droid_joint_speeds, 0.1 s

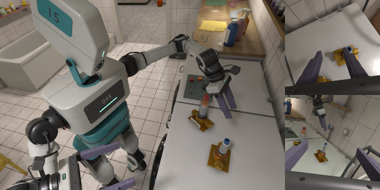R joints 27 27 26 138 -83 91 -19, 381 -156 1226, 47 87 -16, 88 -44 20, 128. L joints 102 62 -83 106 -102 83 46, 557 313 1114, 53 1 -85, 2 -100 1, 54. Torso joints 388. Base. Camera 602 -267 1702, -50 53 -69, 78 62 -10

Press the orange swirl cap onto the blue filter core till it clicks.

[0.00, 0.00, 0.00, 0.00, 0.00, 0.00, 0.00, 0.00, 0.18, 0.46, 0.16, 0.21, 0.12, 0.39, 0.00, 0.57, 0.000, 0.000, 0.000, 0.00]
